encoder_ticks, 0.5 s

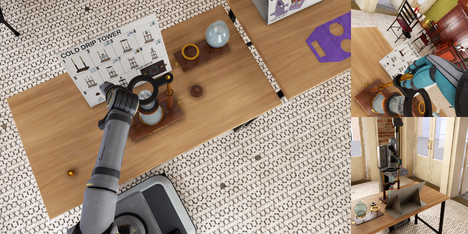R joints 20 5 -16 97 30 56 -56, 455 -183 390, -4 -1 -100, 99 14 -5, 17, tips 11 26 106, 19 55 105, 3 57 104. Torso joints 572. Base. Camera 134 -228 1210, 21 -12 -97, -48 -88 0
2271,2103,1865,3151,2384,2680,1415,17,11,26,106,19,55,105,3,57,104,572,0,0,2048

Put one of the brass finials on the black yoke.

2282,2100,1865,3192,2435,2641,1360,3,12,43,100,18,48,103,3,48,101,572,0,0,2048
